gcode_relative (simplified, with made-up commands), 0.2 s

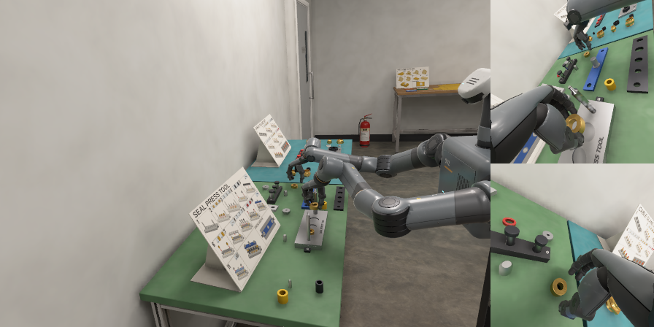R 642 -595 48, 0 1 -100, 77 -64 0, 51, tips 16 13 123, 27 81 124, 6 81 124, -13 40 66. L 561 -199 98, -1 1 -100, -66 76 1, 35, tips 17 -21 124, 26 -72 124, 6 -72 124, -14 -43 56. Base. Camera 604 1029 721, 18 -93 -33, -98 -15 -10

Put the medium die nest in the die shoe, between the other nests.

T1 G91 G1 X0.0 Y0.0 Z0.0 A0.0 B0.0 C0.0 S51.2
T2 G91 G1 X1.3 Y-2.1 Z-26.1 A0.0 B0.1 C-0.4 S19.5
